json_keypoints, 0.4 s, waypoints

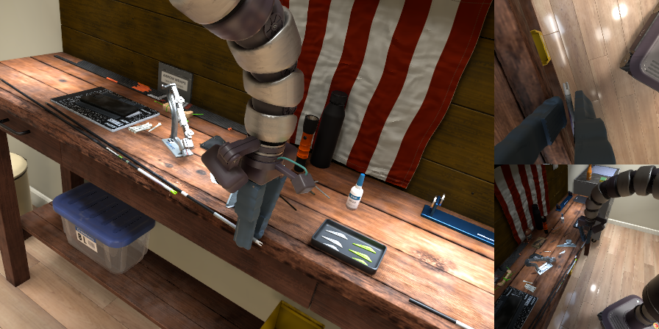R 301 -542 900, -1 2 -100, -62 79 2, 14. Camera -229 -349 1377, 83 -27 -50, -22 -96 16
{"arm": {"points": [301.7, -544.1, 1020.2, 311.4, -555.6, 900.0, 290.4, -528.8, 900.5]}}

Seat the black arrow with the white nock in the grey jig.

{"arm": {"points": [314.8, -512.7, 1019.2, 336.4, -538.9, 902.9, 315.5, -512.6, 898.0]}}
